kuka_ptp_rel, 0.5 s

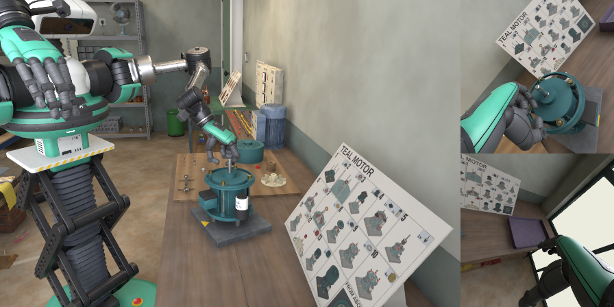R joints 109 61 -70 114 -99 95 -129, 461 -212 423, 0 0 -100, 100 0 0, 96, tips 15 -12 123, 21 106 124, 4 106 125, -13 107 122, -28 104 102. L joints 111 56 -116 117 55 -72 92, 502 218 175, 0 -1 -100, -93 -38 0, 8, tips 17 -31 106, 18 -63 108, 7 -43 74, -10 -40 66, -21 -39 59. Torso joints 307. Base. Camera 1042 -465 539, -56 75 -35, 80 60 0

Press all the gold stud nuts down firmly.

R: PTP_REL {A1 -0.07, A2 0.05, A3 -0.03, A4 0.11, A5 -0.04, A6 -0.05, A7 0.07}
L: PTP_REL {A1 -1.51, A2 -8.63, A3 1.89, A4 -3.10, A5 4.61, A6 -14.09, A7 20.83}
L: GRIP(7.4)
